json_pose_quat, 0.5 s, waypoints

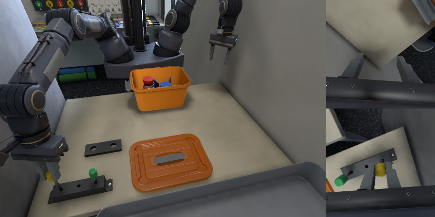R 703 -415 121, 18 -8 -98, -37 -93 0, 20. L 360 301 207, 0 0 -100, -81 -59 0, 65. Base. Camera 1025 -210 557, -72 25 -64, 32 95 1
{"right": {"position": [0.703, -0.415, 0.121], "rotation": [0.021, 0.977, -0.189, 0.099], "gripper": 0.020}, "left": {"position": [0.360, 0.301, 0.207], "rotation": [0.002, 0.891, -0.454, 0.000], "gripper": 0.065}, "base": [0.000, 0.000, 0.000]}

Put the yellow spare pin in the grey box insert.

{"right": {"position": [0.643, -0.336, 0.174], "rotation": [0.008, 0.992, -0.075, 0.105], "gripper": 0.000}}
